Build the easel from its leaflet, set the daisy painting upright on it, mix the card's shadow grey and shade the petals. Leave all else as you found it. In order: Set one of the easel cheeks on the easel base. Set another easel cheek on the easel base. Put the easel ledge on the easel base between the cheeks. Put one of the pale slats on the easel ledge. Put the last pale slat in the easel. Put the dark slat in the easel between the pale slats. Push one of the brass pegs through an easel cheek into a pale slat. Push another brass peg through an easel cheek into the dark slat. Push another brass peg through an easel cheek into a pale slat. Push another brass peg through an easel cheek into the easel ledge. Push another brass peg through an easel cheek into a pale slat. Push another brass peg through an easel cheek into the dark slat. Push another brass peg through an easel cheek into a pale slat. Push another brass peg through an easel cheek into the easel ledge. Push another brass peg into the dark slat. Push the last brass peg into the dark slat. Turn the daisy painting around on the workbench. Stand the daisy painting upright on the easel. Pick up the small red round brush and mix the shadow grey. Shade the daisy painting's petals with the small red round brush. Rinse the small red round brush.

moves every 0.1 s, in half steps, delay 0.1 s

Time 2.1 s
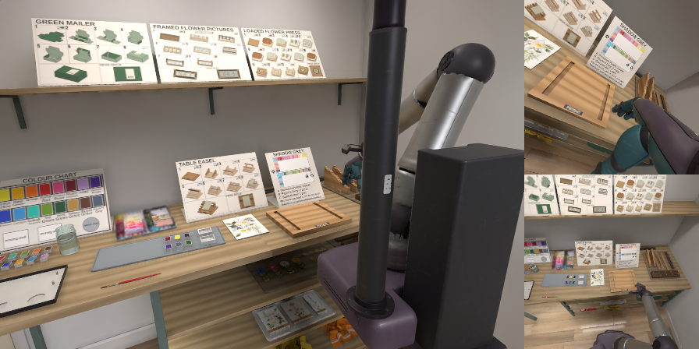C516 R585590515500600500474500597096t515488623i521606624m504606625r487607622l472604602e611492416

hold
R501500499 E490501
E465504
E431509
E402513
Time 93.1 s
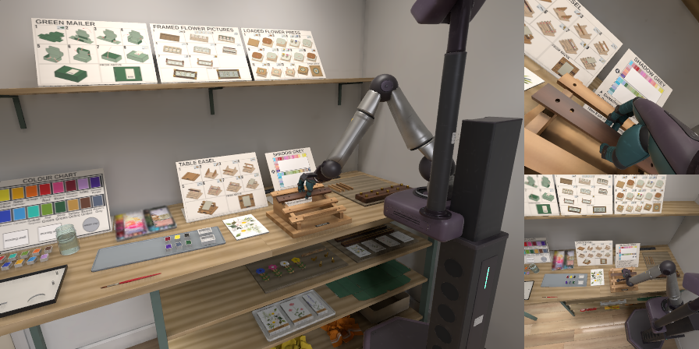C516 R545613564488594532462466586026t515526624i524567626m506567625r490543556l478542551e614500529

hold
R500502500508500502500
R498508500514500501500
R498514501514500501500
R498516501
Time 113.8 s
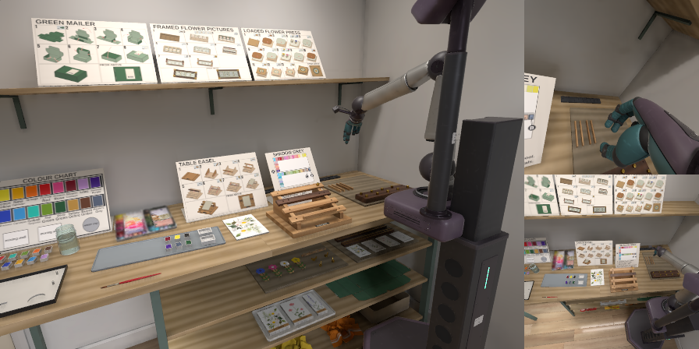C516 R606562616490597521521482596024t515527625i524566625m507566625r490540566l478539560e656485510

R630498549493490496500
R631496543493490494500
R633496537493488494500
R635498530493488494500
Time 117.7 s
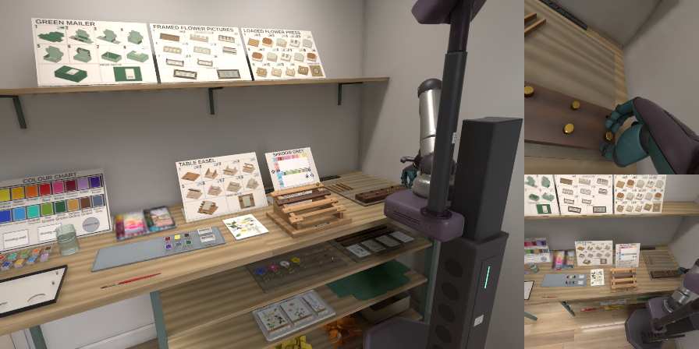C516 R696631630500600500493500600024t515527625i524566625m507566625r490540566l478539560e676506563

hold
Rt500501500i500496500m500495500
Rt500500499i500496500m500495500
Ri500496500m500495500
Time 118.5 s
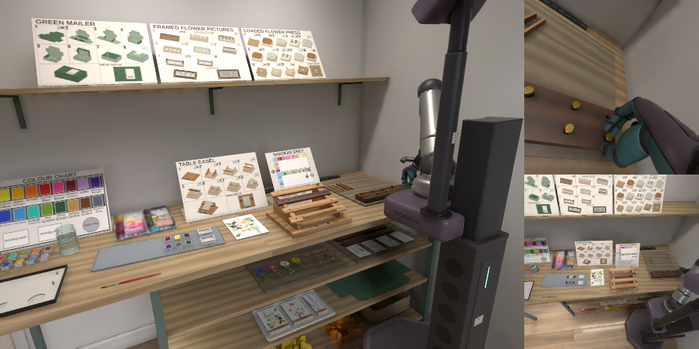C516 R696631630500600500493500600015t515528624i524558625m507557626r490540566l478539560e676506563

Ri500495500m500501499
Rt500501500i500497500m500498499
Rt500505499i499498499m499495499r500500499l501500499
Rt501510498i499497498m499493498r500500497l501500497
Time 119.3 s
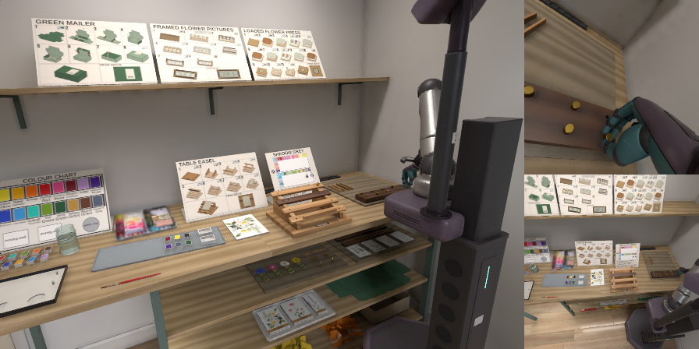C516 R696632630500600500493500600006t516533623i524554625m506554625r490540563l479539557e676506563

R499478498t500507498r500500497
R499458498r500501497l500500498
R499440498
R499440498r500501497l500501498
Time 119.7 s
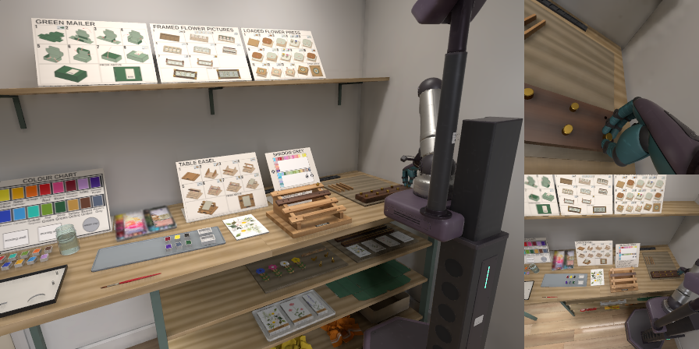C516 R696629631500600500493500600006t516532623i524553625m507554625r490540560l479539554e675504561

R500456498
hold
R500492498t499509498i499496499r500501499l500501499
hold
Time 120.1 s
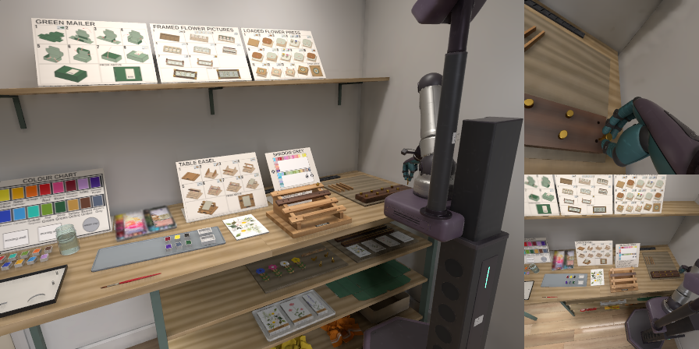C516 R696621630500600500493500600006t516532623i524553625m507553625r490541557l479540552e672500556

hold
R480460497501502502500r499501499l500501499
R459422498503504503500
R441390498505506503500
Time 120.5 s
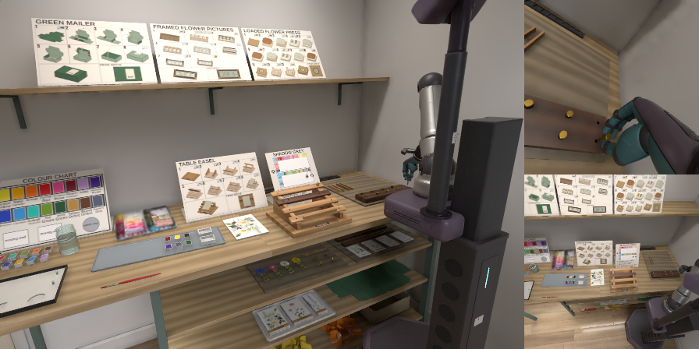C516 R695620630500600500493500600006t515532624i524553625m507553625r490542557l478541551e671500556

R437382497503506503500
R437382497503506505500
R437384497503506505500
R431388495503506505500
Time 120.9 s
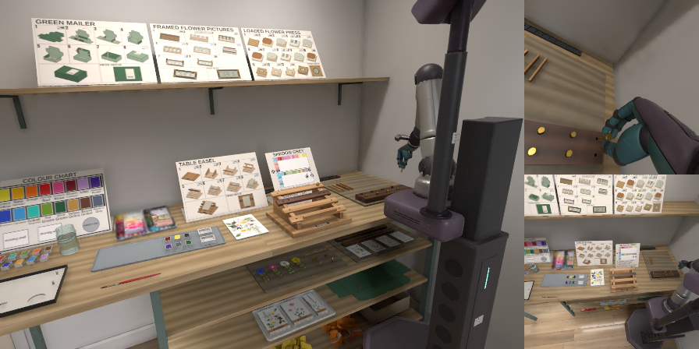C516 R685600630498600502496497600006t515532624i524553625m507553625r490542556l478542551e661492542

R423394493503508505500
R410412488503510505500
R398432481505510505500
R385458473507510506500
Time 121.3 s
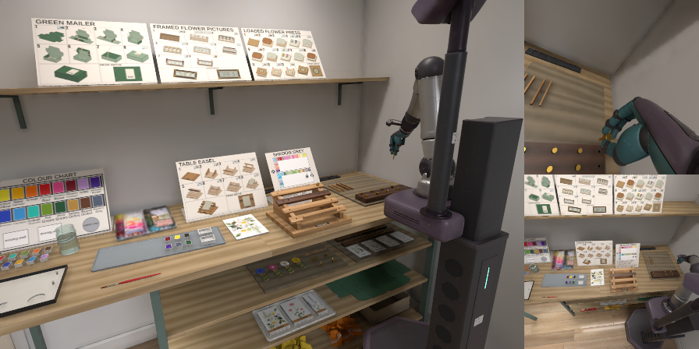C516 R672582630496600505501495600006t515532624i524553625m507553625r490542556l478542551e655487527

R380476470507510506500
R377490465507512506500
R379496464507512506500
R382500460507510506500
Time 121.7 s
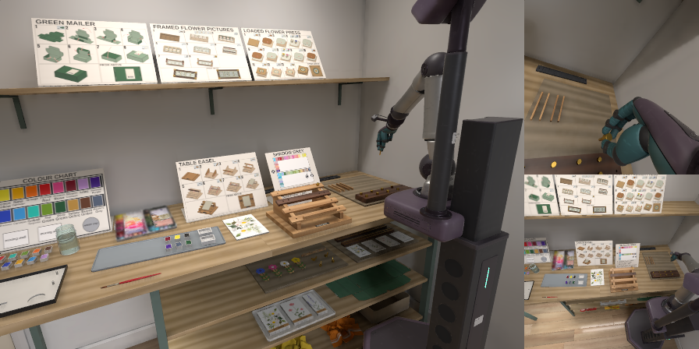C516 R651577625493599509507492599006t515532624i524553625m507553625r490542556l478542551e654485515

R385500457505510505500
R387500449505510505500
R386498443505510505500
R388498437507512506500
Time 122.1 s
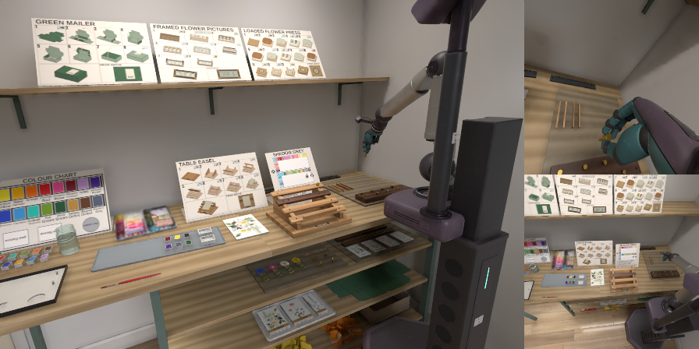C516 R633577619491599512513489599006t515532624i524553625m507553625r490542556l478542551e657485510

R389498431507512506500
R392500428507512506500
R393500424507510506500i499497499r500501500
R396506420507510506500
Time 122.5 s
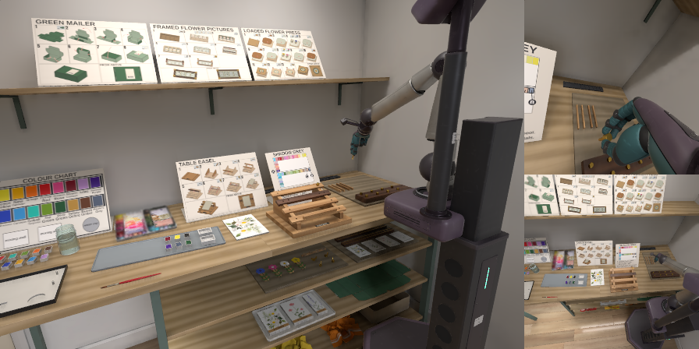C516 R611577607489598517520485597006t515532624i524553625m507553625r490542556l478542551e659485509

R399514419507510504500
R405528417507510504500e441504498
R412542416505510503500
R422558415505510503500
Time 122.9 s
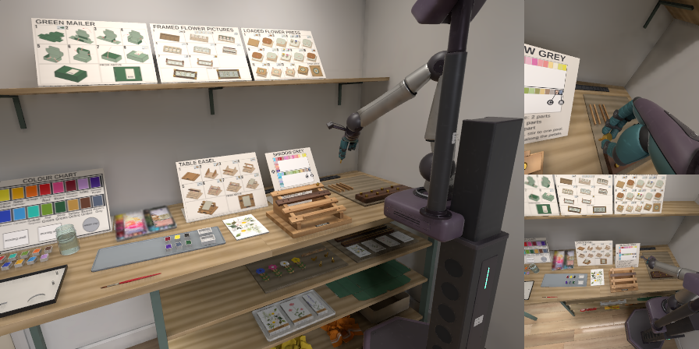C516 R593579593488597522527481595006t515532624i524553625m507554625r490543556l478542551e653485510

R430570417505510503500
R436580418505510503500
R439582421505508503500
R451582442503506503500
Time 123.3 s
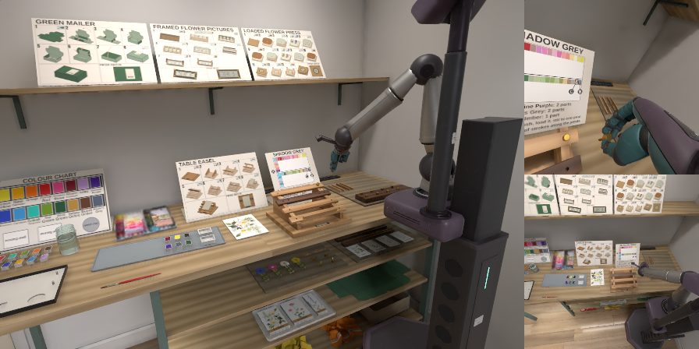C516 R580590579488596527533478592006t515532624i524553625m507554625r490543556l478542551e637488507

R466578471503504503500
R483558496
R493532502
hold
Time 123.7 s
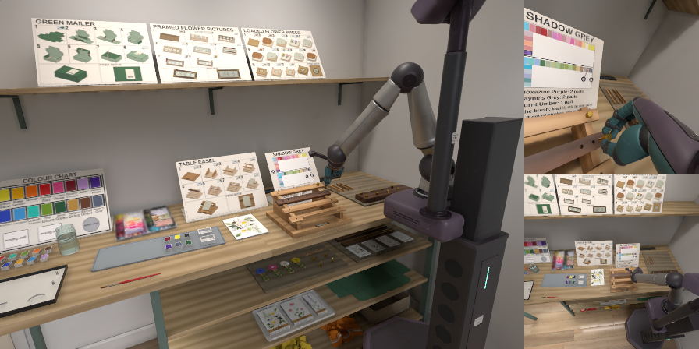C516 R573604572488595530536476590006t515532624i524553625m507554625r490543556l478542551e621494504

hold
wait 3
R504498501
hold
hold
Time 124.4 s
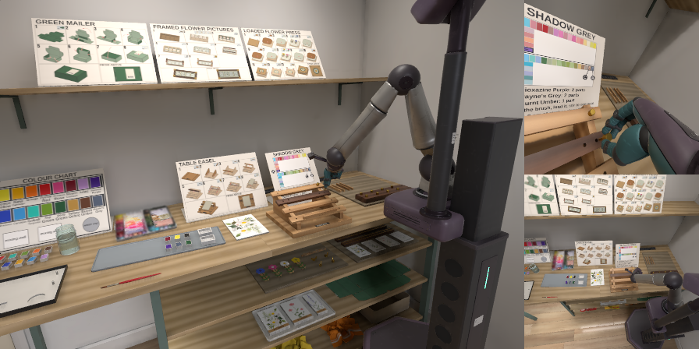C516 R572605572487595529536477590006t515532624i524553625m507554625r490543556l478542551e620495504

hold
R501506502
R500514506
R500520508
R500520508
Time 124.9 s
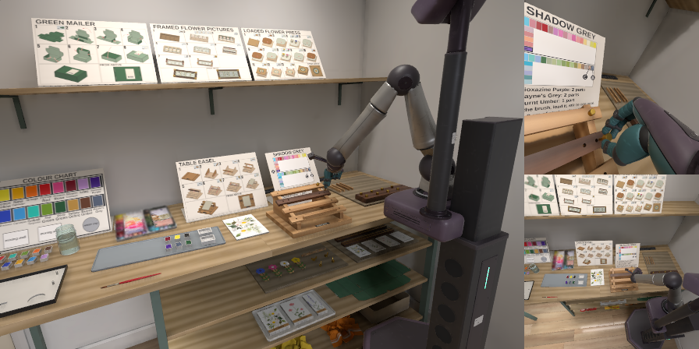C516 R572606573487595529536477590006t515532624i524553625m507554625r490543556l478542551e619495504

hold
R501506502
hold
hold
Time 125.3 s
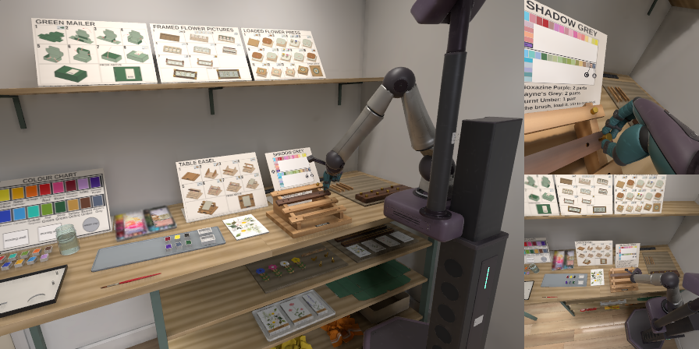C516 R572609574487595529536477590006t515532624i524553625m507553625r490543556l478542551e616497504

R502498500
Ri499498499
R502500500
R502502500
R500506502
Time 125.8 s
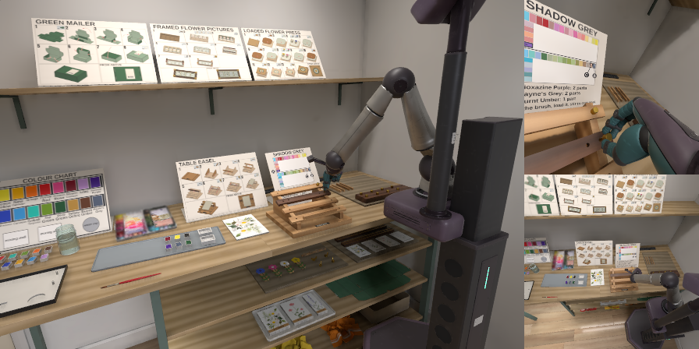C516 R572609574487595529536477590006t515532624i524553625m507554625r490543556l478542551e616497504

R499510504
R499514506
R500516506t499507498
R500518506t498506498i500499499m499494497
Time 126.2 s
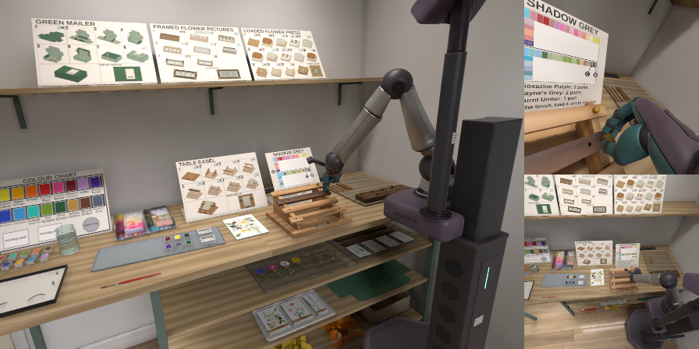C516 R571611575487595529536477590006t515532624i524553625m507554625r490543556l478542551e614498504

R500516506
R501512504
hold
hold
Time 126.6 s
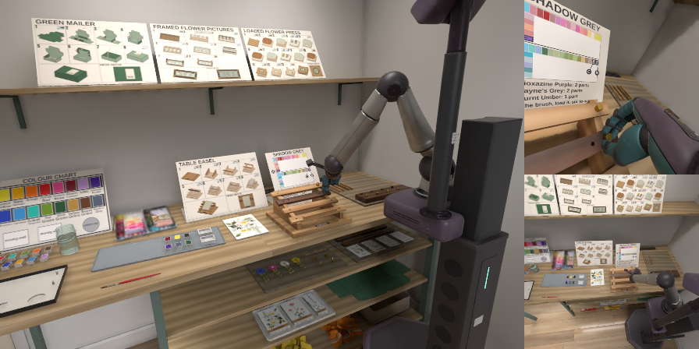C516 R571614576487595529536477590006t515532624i524553624m506553625r490543556l478542551e611500504

Rt500508498
Rt500509498i499498500m500494497
Rt500507498m500495498
Rt500502499i500499500m500498499
Rt500499500i500501500m500501500
Rt500497500i501504500m500503500
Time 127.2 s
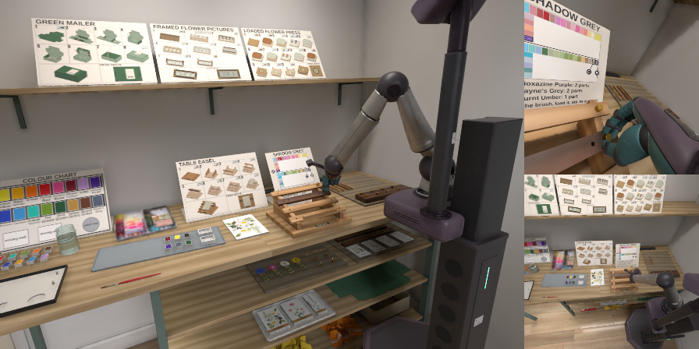C516 R571614576487595530536477590007t515531624i524553625m506553625r490543556l478542551e611500504

Rt500495500i501507500m500506500
Rt500492500i501512500m500514500r500498503l500498504
Rt500491501i501514501m500515500r500497504l500499503
Rt500492501i500514501m500513500r500498507l501498506
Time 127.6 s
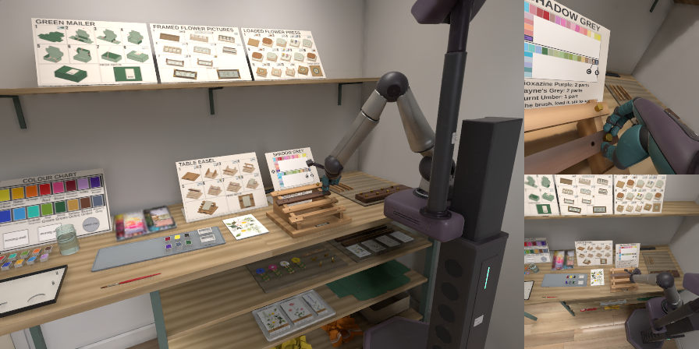C516 R571614576487595529536477590020t515527623i524561624m506562625r490542558l478541553e611500504

Rt500493501i499504501m500509500l501500503
Rt500502500i499499500m500501500r500500506l501499505
Rt501508500i499494500m500495500r500500502l500500502
Rt501513498i499493499m500491499r500501498l500500499
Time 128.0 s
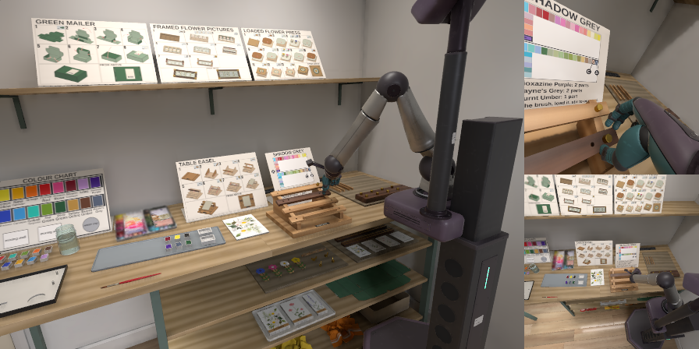C516 R571614576487595529536477590031t515524624i524568625m506571624r490540565l479540558e611500504

Rt501513498r500500497l501500497
Rm500495499r500500497l501501498
R502498500t499494502i501504501m500502502r500499503l500500502
R510466500t499491502m500503502r500499503
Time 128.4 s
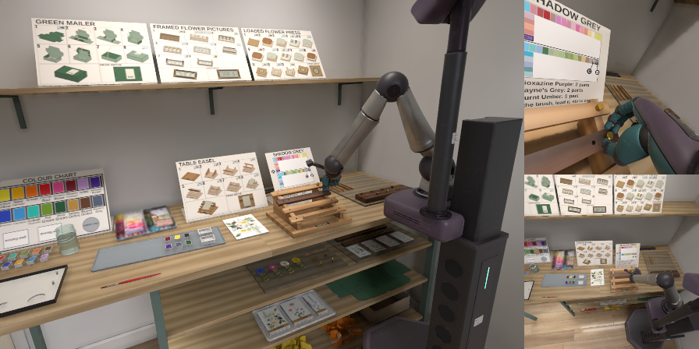C516 R571614576487595529536477591013t515534623i523562625m506563623r490541562l479540556e611500504

R518426500498498500500t499490502r500500502l500500502
R528396513498494500500t500496500r500500502l500500501
R535386532496490499500t501500500
R539386549497488497500t501502500r500500501
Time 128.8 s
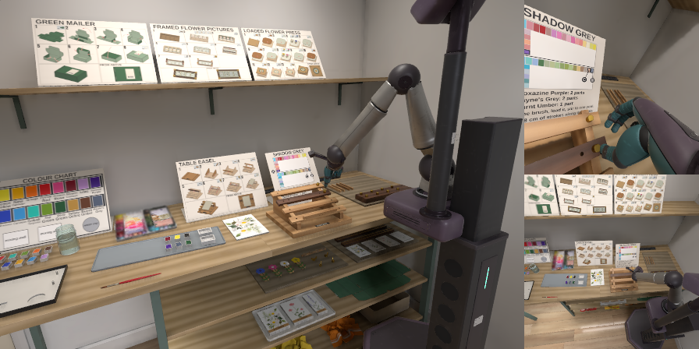C516 R573604576487595528535478591026t514525625i524566626m506566625r490540565l478540558e621494505

R539388557495488497500
R541388560497488497500t500501500l501499501
R542390562496488499500
R553400567497486497500
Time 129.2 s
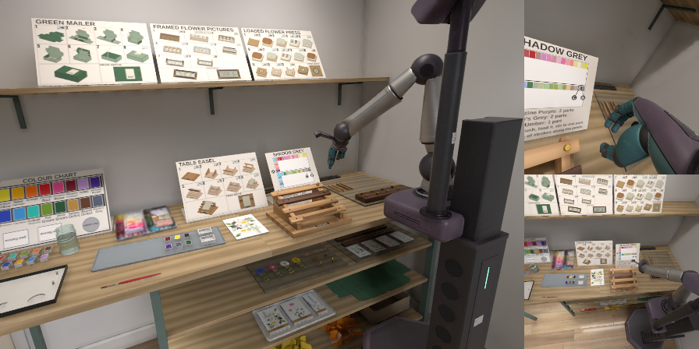C516 R580582587487596525527480594024t515527625i524566626m506566625r490540566l479539559e640487509

R564414574495484497500
R579436581495482497500
R588458584493480494500
R598478586493478494500
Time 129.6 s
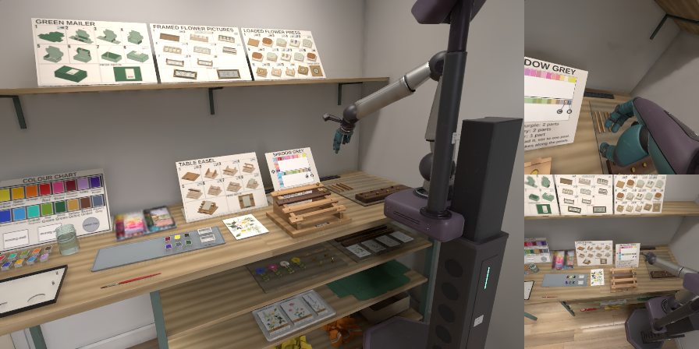C516 R591569599486597520517483597024t515527625i524566626m506566625r490540566l479539560e655485509

R600490585493478494500
R604496580495478495500
R605498576495478495500
R609496568495480495500
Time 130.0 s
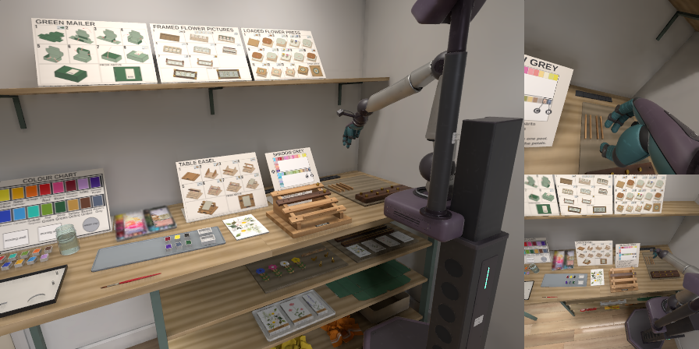C516 R608567613488598513504487599024t515527625i524566626m506566625r490540566l479539560e658485509

R610496563498480493500
R613496553498478493500
R618498548496478493500
R621502543496476493500
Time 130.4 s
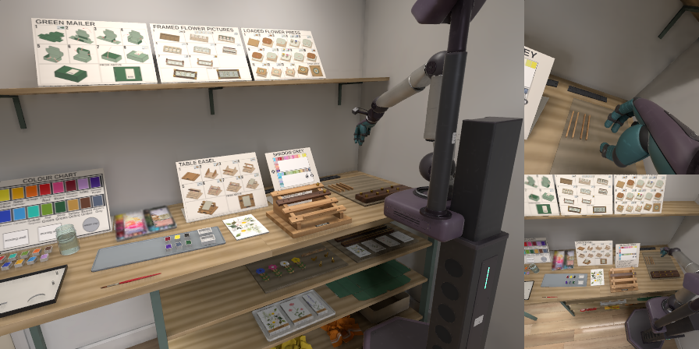C516 R627567624490599509491490599024t515527625i524566626m506566625r490540566l479539560e655485511

R624506539496476493500
R620522532496476493500
R613544526496478493500
R598570518496480493500
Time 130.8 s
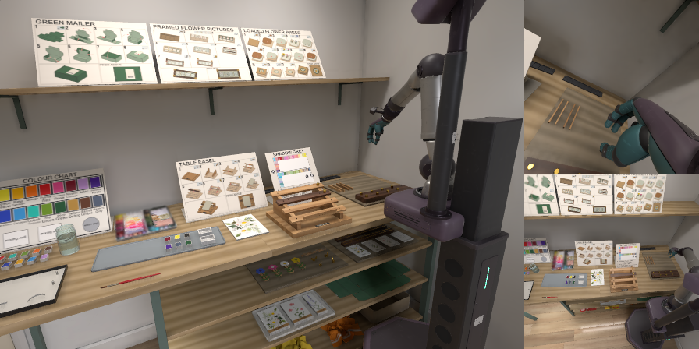C516 R648569630493600504478494597024t515527625i524566626m506566625r490540566l479539560e652486519

R582594510498484493500
R567608504499486496500
R558616500499488496500
R554618499499490496500
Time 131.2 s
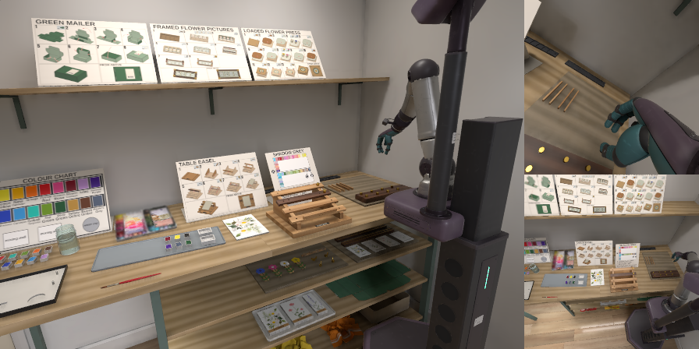C516 R662585633496600502468497595024t515527625i524566626m506566625r490540566l479539560e651489533

R554620497499490496500
R552620497499490496500
R552620497499490496500e531546590
R544616497499490496500
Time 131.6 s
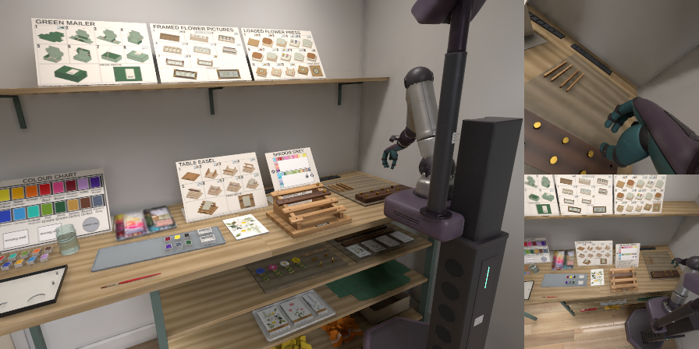C516 R671606633498600500462499593024t515527625i524566626m506566625r490540566l479539560e655495548

R530610497
R515584498
R507550498
hold
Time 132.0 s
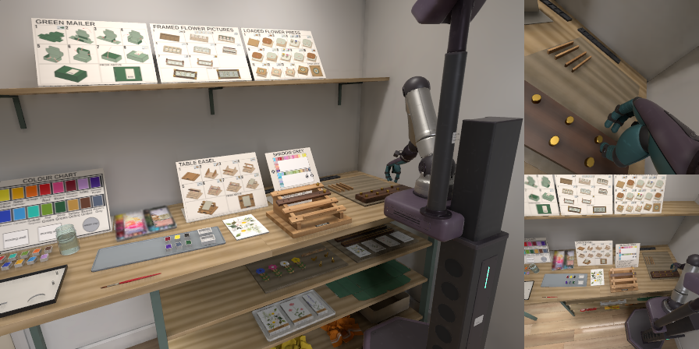C516 R676624632500600500459500591024t515527625i524566626m506566625r490540566l479539560e660503562

hold
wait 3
R499498498
hold
hold
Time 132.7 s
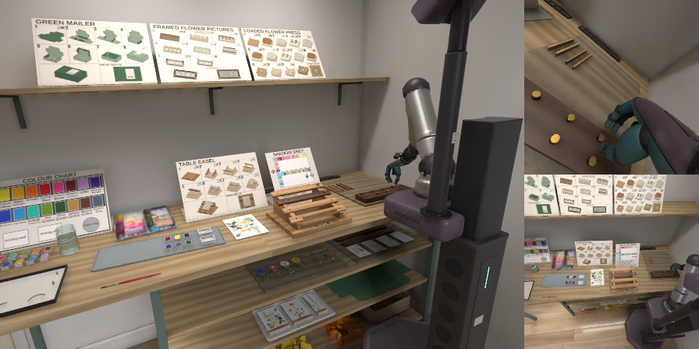C516 R676625632500600500459500591024t515527625i524566626m506566625r490540566l479539560e661504563

R499512498
R497524497
R497534497
R496534499
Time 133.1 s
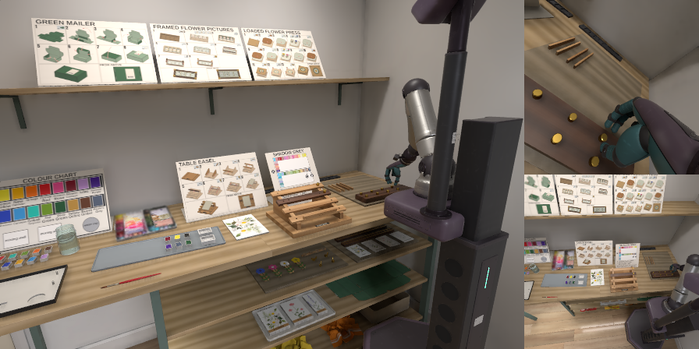C516 R675628632500600500459500591024t515527625i524566626m506566625r490540566l479539560e661505564

R499524498
hold
hold
Rt500505500i500494500m500495500
